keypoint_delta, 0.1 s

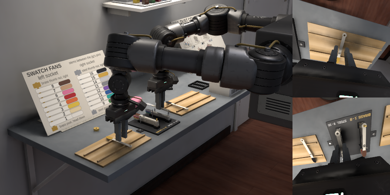R 56 675 1589, 0 100 0, -63 0 -78, 9. L -89 698 1365, 0 100 0, -62 0 -78, 21. Base. Camera 743, 0 37 93, 100 0 0

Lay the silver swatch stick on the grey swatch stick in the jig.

R499506500494500492506500506 L499508501500501501501501500 B500500500
